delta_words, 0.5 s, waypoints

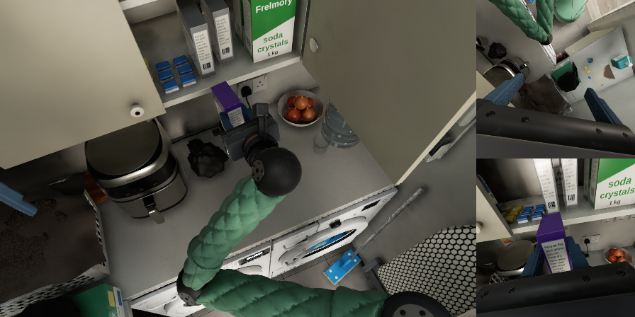R -49 536 437, -40 27 88, 91 -3 42, 39. L -284 296 69, 0 100 0, -39 0 -92, 110. Camera 2088, -6 86 51, 100 7 0

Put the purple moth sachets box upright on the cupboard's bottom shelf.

R right 76 up 78 away 45 tipaway 8 cw 3 tipleft 5 close 4 L right 1 away 2
